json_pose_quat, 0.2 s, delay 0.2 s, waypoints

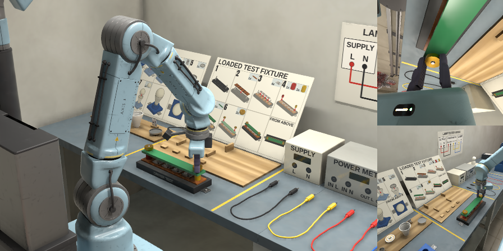R 400 -18 72, 0 0 -100, 76 64 0, 27. Camera -598 -945 736, 67 65 -37, 69 -72 -1
{"arm": {"position": [0.400, -0.018, 0.072], "rotation": [0.000, -0.422, -0.907, 0.001], "gripper": 0.027}}

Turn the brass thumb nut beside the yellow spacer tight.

{"arm": {"position": [0.404, -0.028, 0.072], "rotation": [0.001, -0.747, -0.664, 0.001], "gripper": 0.017}}
